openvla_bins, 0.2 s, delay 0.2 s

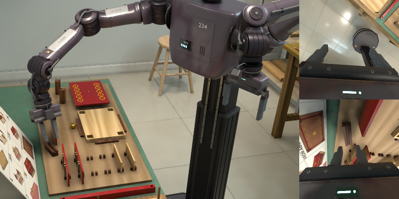R -385 145 1793, 18 96 20, 81 -26 53, 33. L 280 26 1390, -6 87 49, -74 -37 57, 110. Base. Camera 1103, 6 -87 -48

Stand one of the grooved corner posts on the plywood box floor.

127 140 135 128 128 128 77 128 128 128 128 128 128 255 128 128 128
